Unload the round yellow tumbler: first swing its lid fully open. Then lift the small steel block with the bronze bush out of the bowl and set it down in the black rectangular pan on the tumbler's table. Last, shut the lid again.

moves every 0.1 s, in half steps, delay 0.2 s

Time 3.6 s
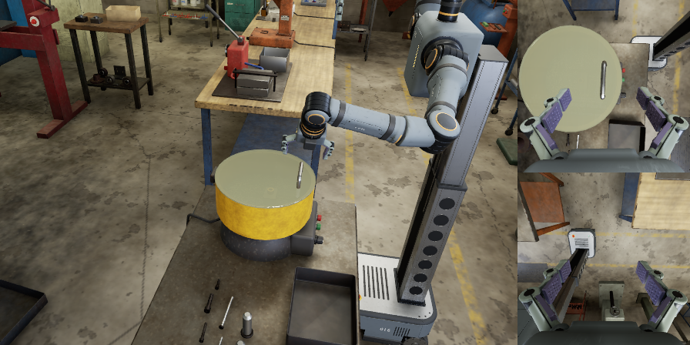C534 R586607711500600500516500599106e667540709 L540661518498587549599508489105e621627496

L499568534502504502460
L502550531500502502460
L503528521500500502469
hold
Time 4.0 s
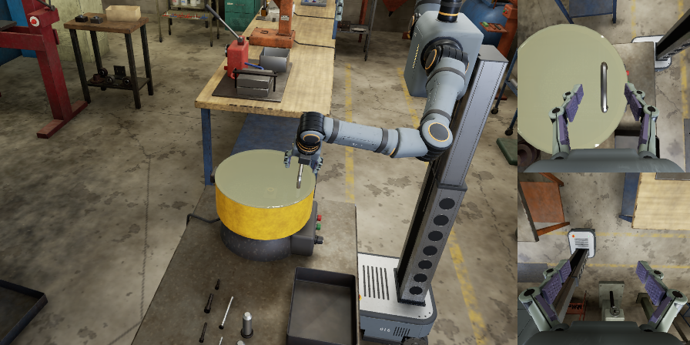C534 R586607711500600500516500599106e667540709 L539675523499586552598510485057e621635499

hold
L502498500500500500466
hold
L502498500
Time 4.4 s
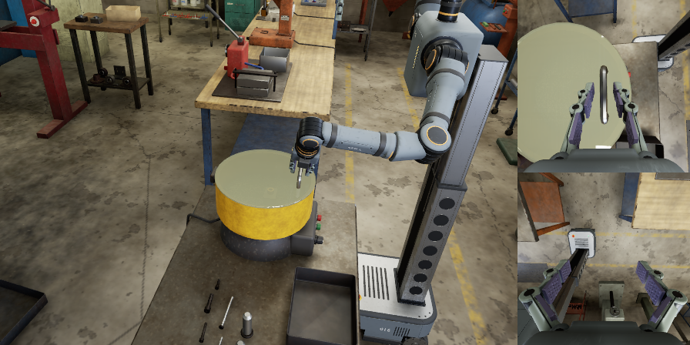C534 R586607711500600500516500599106e667540709 L539677525498586552598511485032e621636500

hold
hold
hold
L502492500
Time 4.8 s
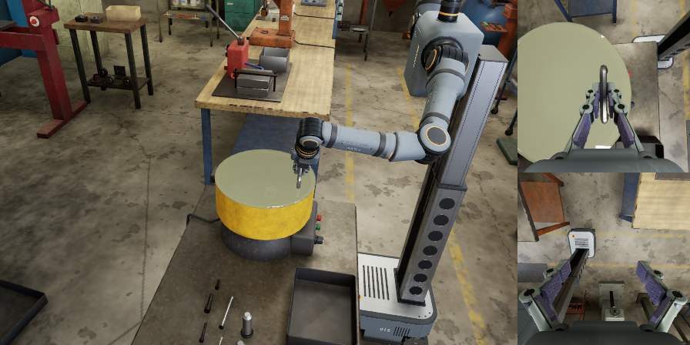C534 R586607711500600500516500599106e667540709 L539677525499586552598511485011e621636500

L496464501501500506500
L490430503502500514500
L475396505503498523500
L465378507504498529500
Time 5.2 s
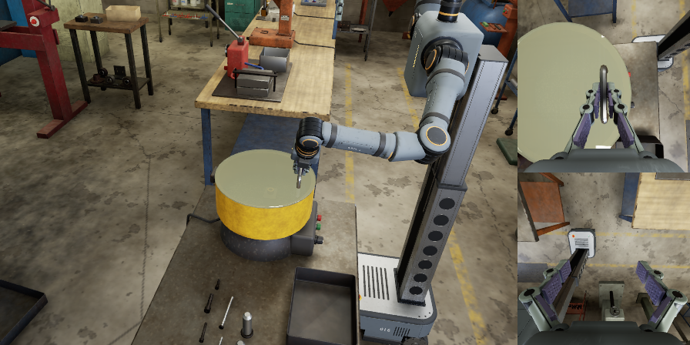C534 R586607711500600500516500599106e667540709 L539675525499586552598511485011e621634498

R502500502 L451374508504500531500
L438374510504500531500
L428382513504500531500
L420390514506500531500
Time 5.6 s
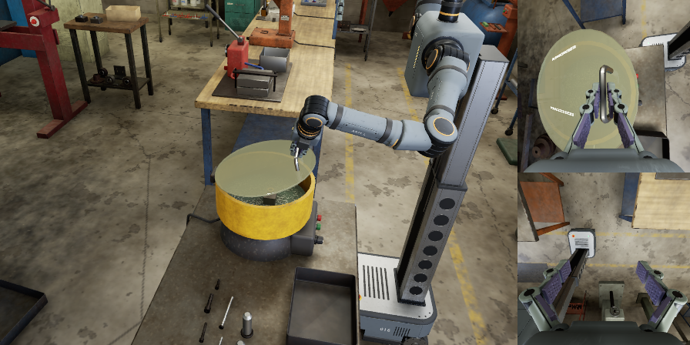C534 R586607711500600500516500599106e667540709 L533656526486584553596525485011e618628497

L422408512506498529500
L430428511505496525523
L451456508504496517500
L473478505503498510500
